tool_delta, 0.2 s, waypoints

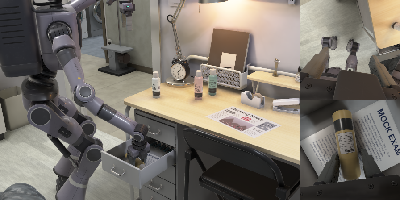R -94 921 1486, -10 94 33, 84 -9 53, 49. L -133 358 1905, 0 100 0, 28 0 -96, 94. Camera 944, -1 38 93, 100 4 0

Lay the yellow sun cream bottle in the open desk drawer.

R501498494500500499503 L500500500
